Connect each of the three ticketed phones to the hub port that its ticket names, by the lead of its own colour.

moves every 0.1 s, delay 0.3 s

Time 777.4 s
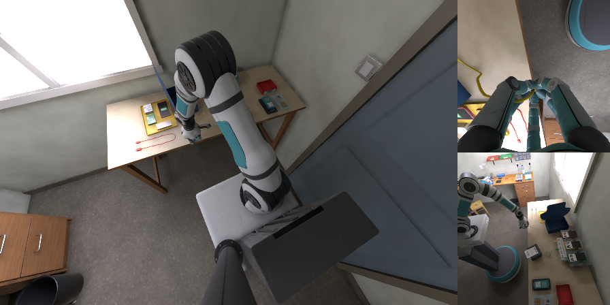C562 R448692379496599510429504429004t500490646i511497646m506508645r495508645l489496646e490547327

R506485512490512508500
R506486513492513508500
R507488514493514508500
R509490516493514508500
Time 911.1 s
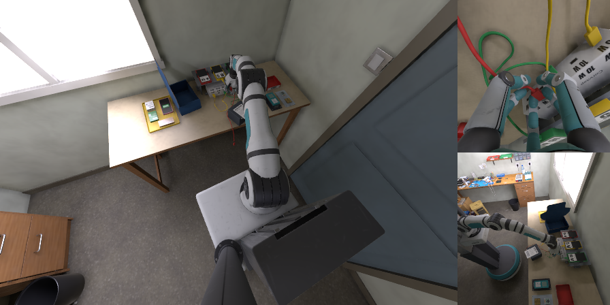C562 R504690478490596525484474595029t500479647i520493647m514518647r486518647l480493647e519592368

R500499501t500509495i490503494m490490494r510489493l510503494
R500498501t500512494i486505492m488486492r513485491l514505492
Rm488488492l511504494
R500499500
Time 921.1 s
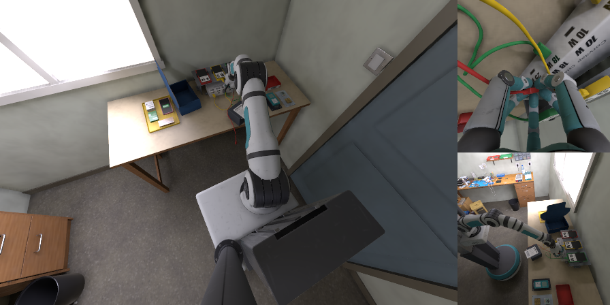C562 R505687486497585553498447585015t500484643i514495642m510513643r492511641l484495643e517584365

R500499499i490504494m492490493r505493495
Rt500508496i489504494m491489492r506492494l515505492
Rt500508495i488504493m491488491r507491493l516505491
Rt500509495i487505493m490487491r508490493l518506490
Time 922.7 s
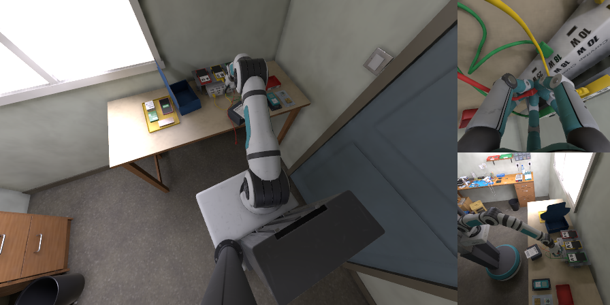C562 R506686484499584555496445584009t500487643i512496642m509511643r494509642l484495644e517580363

R503500494t500506497i491503495m493492494
Rr504493496
hold
hold
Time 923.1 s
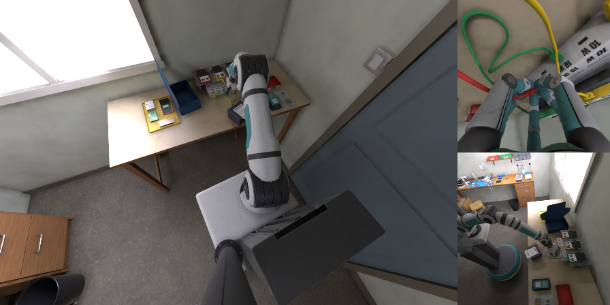C562 R509687479503586552491449585010t500487644i513496643m509511644r494510642l484495645e517577362

hold
R501499497 B501500500
R501499496 B503499500
R501499495 B505498500
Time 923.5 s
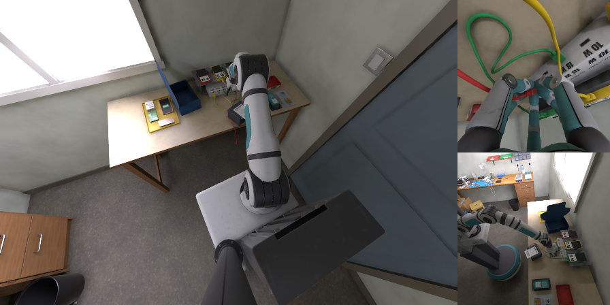C562 R509687479503586552491449585010t500487644i513496643m509511644r494510643l484495645e517577362

R501500493 B506498500
R501499491 B508498500
R501498489 B509497500
R502498488 B511496500
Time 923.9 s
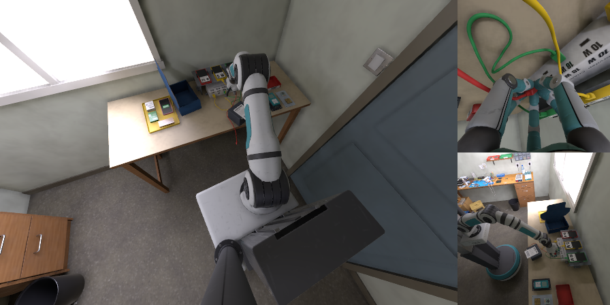C562 R509687478503586552491449585010t500487644i513496643m509511644r494510643l484495645e517576362

R503500487 B512496500
R503499487 B513496500
R502499485 B513496500
R502498484 B514496500
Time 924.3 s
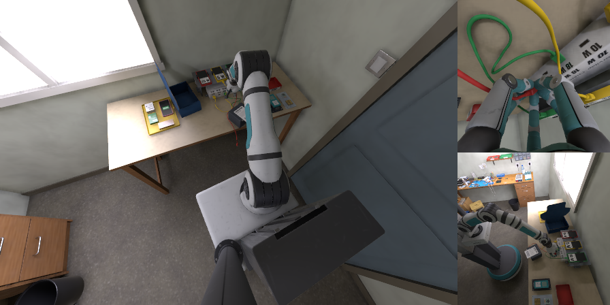C562 R509687474503586552491449585010t500487644i513496643m509511644r494510643l484495645e518573360

R502499484 B515495500
R502499484 B516495500
R503499483 B516495500
R503499483 B516495500
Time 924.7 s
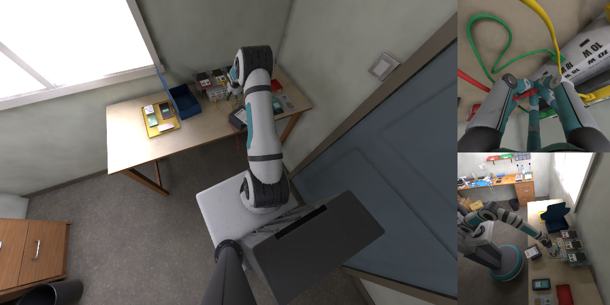C562 R510687468503586552491449585010t500487644i513496643m509511644r494510643l484495645e518568357

R503499483 B515495500
R503500483 B515495500
R502499484 B515495500
R502499485 B514495500
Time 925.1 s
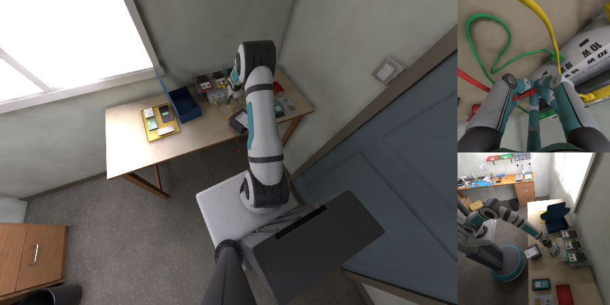C562 R511687460503586552491449585010t500487644i513496643m509511644r494510643l484495645e519563355

R502499486 B513496500
R502499486 B513496500
R502499487 B512496500
R502499489 B510497500
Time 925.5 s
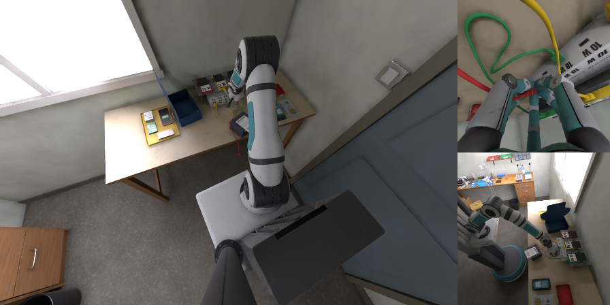C562 R512687454503586552491449585010t500487644i513496643m509511644r494510643l484495645e519559352

R502499490 B508498500
R501499491 B507498500
R501499493 B506498500
R501500495 B504498500
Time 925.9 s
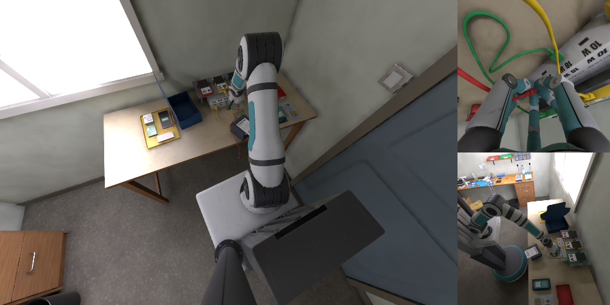C562 R513687449503586552491449585010t500487644i513496643m509511644r494510643l484495645e519557349

hold
R500499498 B501500500
hold
hold
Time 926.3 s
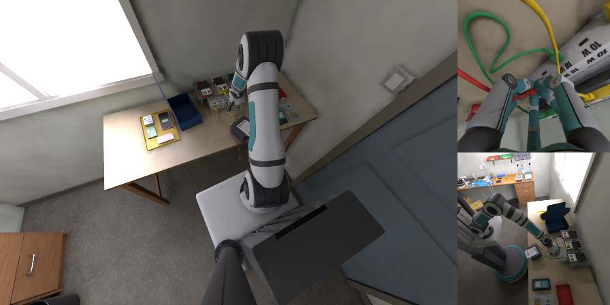C562 R513687447503586551491449586010t500487644i513496643m509511644r494510643l484495645e519556348

hold
hold
R501500499499501501500
R502502498498501502500
